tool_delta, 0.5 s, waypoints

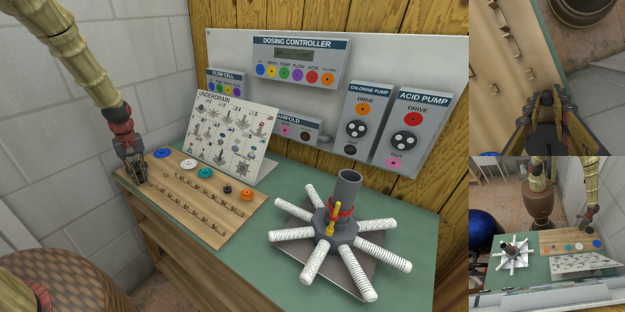R -384 539 669, 0 100 1, -86 0 -51, 20. Base. Camera 571, -2 56 83, 100 3 0

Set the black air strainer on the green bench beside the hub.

R531480456500500504492 B500500500
